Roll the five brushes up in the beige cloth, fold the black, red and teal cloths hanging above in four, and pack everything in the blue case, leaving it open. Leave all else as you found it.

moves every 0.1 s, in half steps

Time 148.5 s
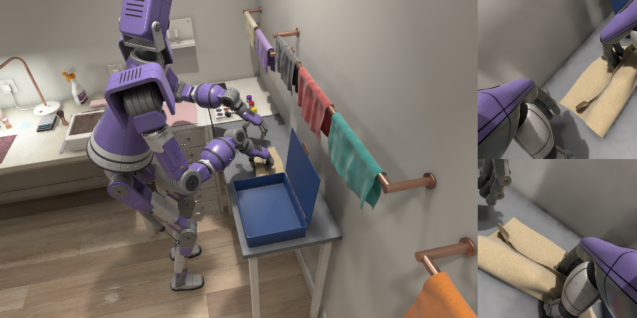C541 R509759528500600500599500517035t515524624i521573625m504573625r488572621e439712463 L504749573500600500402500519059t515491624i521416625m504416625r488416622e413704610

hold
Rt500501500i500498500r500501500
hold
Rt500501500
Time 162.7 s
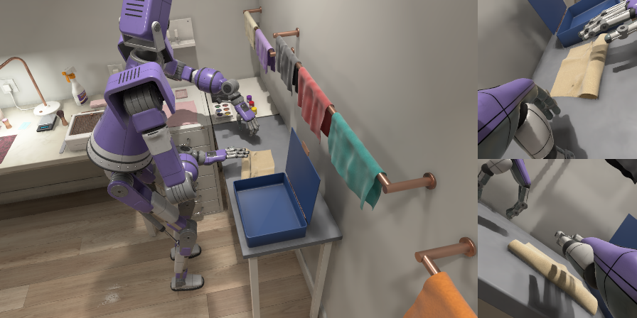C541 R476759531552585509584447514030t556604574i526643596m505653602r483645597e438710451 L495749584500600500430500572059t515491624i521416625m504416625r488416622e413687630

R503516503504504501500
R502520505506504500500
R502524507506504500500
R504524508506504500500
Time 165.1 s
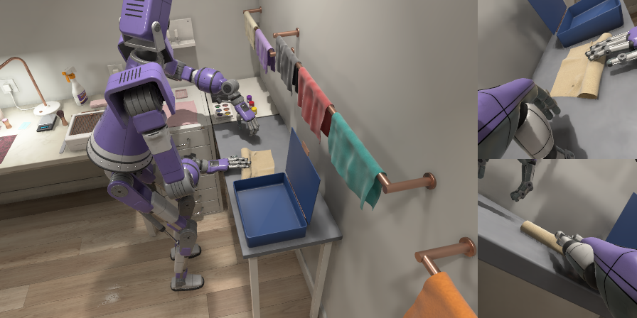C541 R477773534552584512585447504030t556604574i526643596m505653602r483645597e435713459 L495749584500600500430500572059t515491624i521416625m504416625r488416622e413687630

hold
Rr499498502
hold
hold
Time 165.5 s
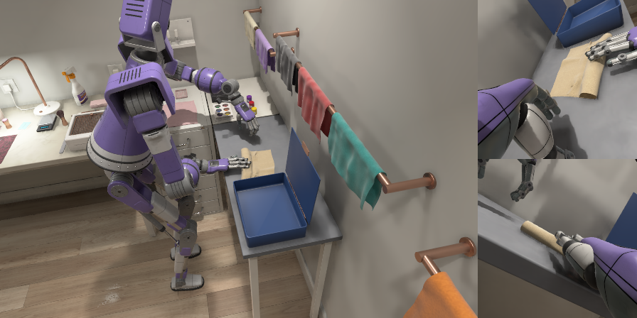C541 R477773534552584512585447504030t556604574i526643596m505653602r482644598e435713459 L495749584500600500430500572059t515491624i521416625m504416625r488416622e413687630

R504500501
R508500501
R513500500r501500500
R517500500
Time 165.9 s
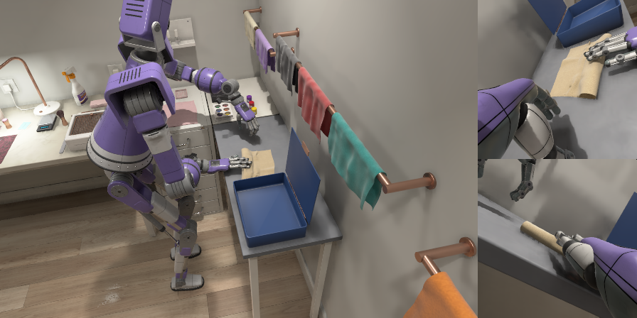C541 R478773534552584512585447504030t556604574i526643596m505653602r482644599e436712460 L495749584500600500430500572059t515491624i521416625m504416625r488416622e413687630

R519500500r500501499
R521500501r500501499
R518500502
R518500502
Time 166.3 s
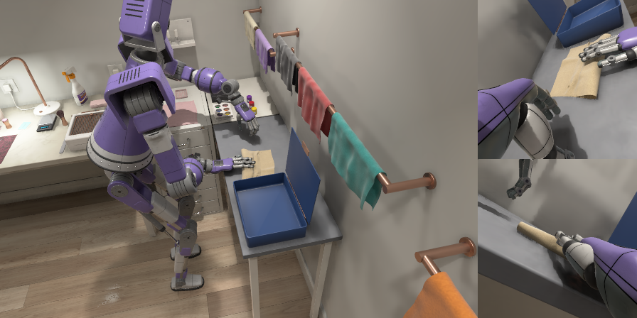C541 R482773534552584512585447504030t556604574i526643596m505653602r482645598e438712460 L495749584500600500430500572059t515491624i521416625m504416625r488416622e413687630

R519500500
R521500501500498500500
R521500501
R519500500
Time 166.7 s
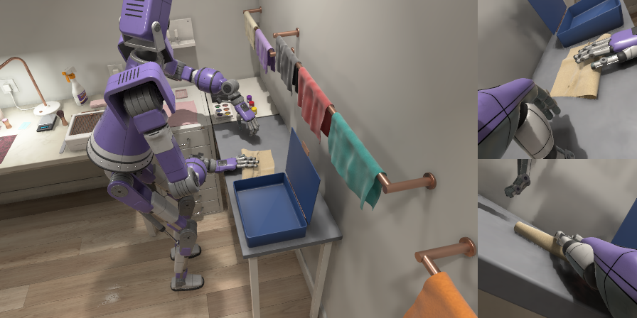C541 R486773535552584513585447505030t556604574i526643596m505653602r482645598e439712460 L495749584500600500430500572059t515491624i521416625m504416625r488416622e413687630

R519500500
R519500500
R518500502
R516500502
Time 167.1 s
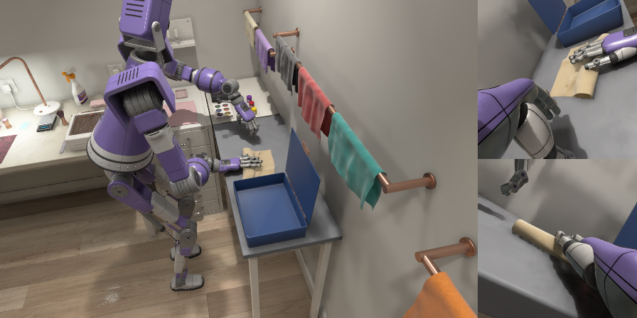C541 R490773535552584513585447505029t556604574i526643596m505653602r482645598e441711460 L495749584500600500430500572059t515491624i521416625m504416625r488416622e413687630

R513500500
R508500501
hold
hold
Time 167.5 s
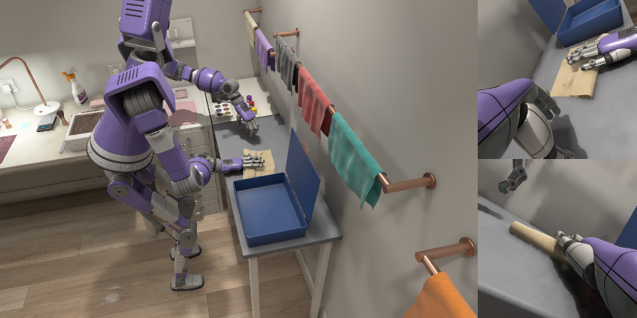C541 R492773535552584513585447505029t556604574i526643596m505653602r482645598e442711461 L495749584500600500430500572059t515491624i521416625m504416625r488416622e413687630

hold
R498500499
R496502499500498500500
R494502498
R494504498
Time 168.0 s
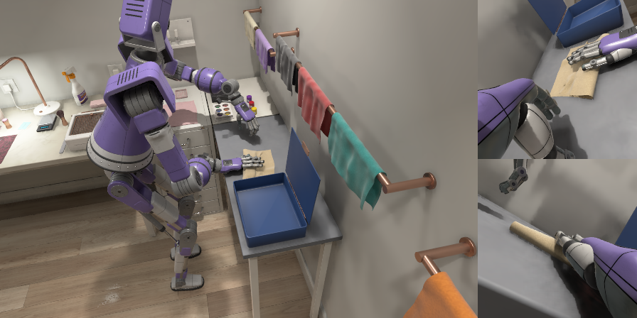C541 R491773535552584513585447505029t556604574i526643596m505653602r482645598e442711460 L495749584500600500430500572059t515491624i521416625m504416625r488416622e413687630

R492504497e504498499
R492506497497498501500e504498499
R492504497
R492504497
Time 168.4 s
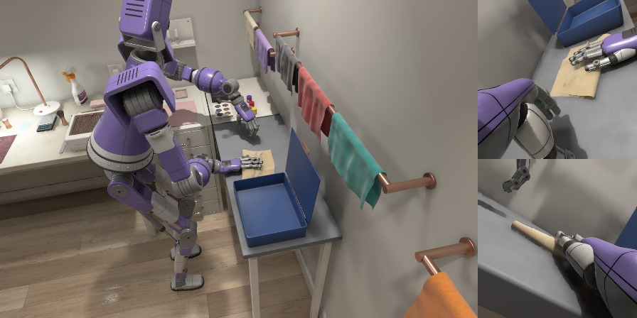C541 R490774534552585513585447507029t556604574i526643596m505653602r482645598e442711460 L495749584500600500430500572059t515491624i521416625m504416625r488416622e413687630

R491504497498498499500
R492504497
R491504497498498499500
R492502497498498499500
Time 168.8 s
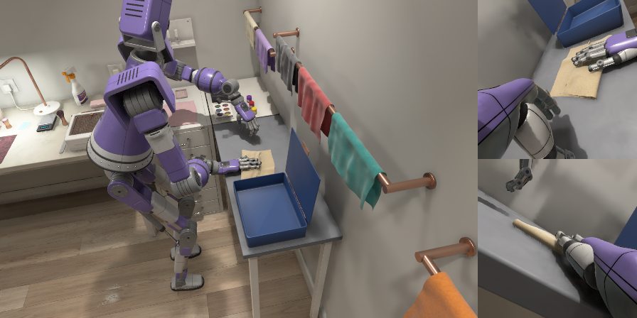C541 R488775534552585513585447508029t556604574i526643596m505653602r482645598e441711459 L495749584500600500430500572059t515491624i521416625m504416625r488416622e413687630

R491502497498496499500
R492502497
R491504497500498500500
R490502498500498500500
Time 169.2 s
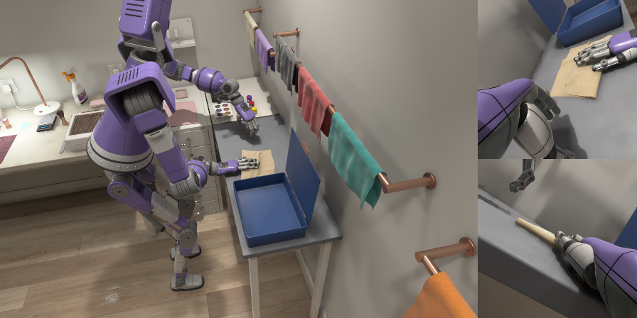C541 R486776533552585513584447510029t556604574i526643596m505653602r482645598e440711459 L495749584500600500430500572059t515491624i521416625m504416625r488416622e413687630

R486502497500496500500
R486500497500496500500
R484500496500496500500
R484500496
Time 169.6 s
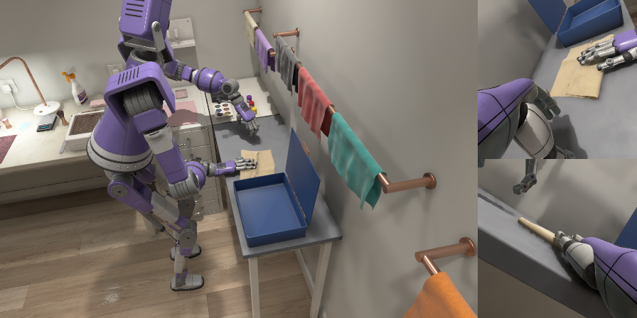C541 R484776533552585514584447512029t556604574i526643596m505653602r482645598e440711457 L495749584500600500430500572059t515491624i521416625m504416625r488416622e413687630

R482502496500496500500
R484502496500496500500
R485500495500496500500
R484500496500496500500
